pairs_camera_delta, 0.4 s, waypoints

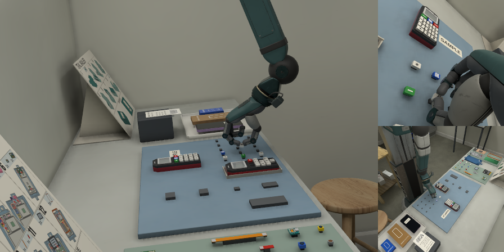R 141 55 1327, 6 95 30, -97 -2 26, 0, tips 18 34 107, 19 55 108, 6 44 69. Camera 1249, -9 -96 -26

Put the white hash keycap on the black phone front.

position x=+32 y=-4 z=-66 rotation rx=-1.8 ry=-7.4 rz=-3.1 thumb thumb_x=+0 thumb_y=+6 thumb_z=-3 index index_x=+1 index_y=-6 index_z=-3 middle middle_x=+0 middle_y=+0 middle_z=-4
